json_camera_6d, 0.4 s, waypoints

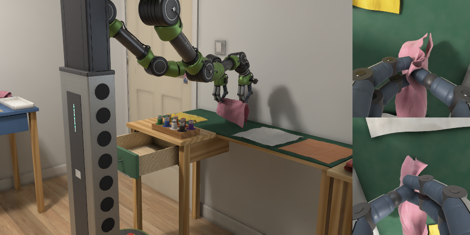R 368 -91 2053, 0 97 24, -78 15 -60, 0, tips 0 -5 140, 12 -1 143, -12 -2 145. L 253 -99 2191, 0 97 24, 75 -16 64, 0, tips 0 8 141, 12 -6 144, -12 0 146. Base. Camera 1337, 0 -97 -24
{"right": {"position": [0.368, -0.091, 2.053], "rotation": [0.620, 0.186, -0.762, -0.784, 0.150, -0.602], "gripper": 0.000, "thumb": [0.000, -0.005, 0.140], "index": [0.012, -0.001, 0.143], "middle": [-0.012, -0.002, 0.145]}, "left": {"position": [0.253, -0.099, 2.191], "rotation": [-0.661, -0.180, 0.729, 0.750, -0.159, 0.641], "gripper": 0.000, "thumb": [0.000, 0.008, 0.141], "index": [0.012, -0.006, 0.144], "middle": [-0.012, 0.000, 0.146]}, "base": [0.000, 0.000, 0.000]}

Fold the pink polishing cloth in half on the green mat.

{"right": {"position": [0.366, -0.086, 2.053], "rotation": [0.620, 0.186, -0.762, -0.784, 0.150, -0.602], "gripper": 0.000, "thumb": [0.000, 0.012, 0.130], "index": [0.012, -0.014, 0.135], "middle": [-0.012, -0.023, 0.132]}, "left": {"position": [0.253, -0.095, 2.190], "rotation": [-0.661, -0.180, 0.729, 0.751, -0.159, 0.641], "gripper": 0.000, "thumb": [0.000, -0.012, 0.130], "index": [0.012, 0.009, 0.136], "middle": [-0.012, 0.022, 0.132]}, "base": [0.000, 0.000, 0.000]}
